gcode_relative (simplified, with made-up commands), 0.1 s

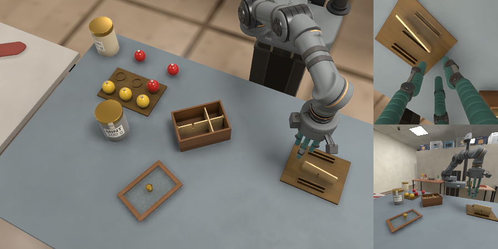R 560 232 132, 0 -1 -100, 100 -10 0, 37. Base. Camera 1154 185 1142, -44 -27 -86, -45 89 -5

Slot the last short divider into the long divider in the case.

G91 G1 X1.7 Y13.9 Z-6.5 A0.0 B-0.1 C-0.6 S36.6
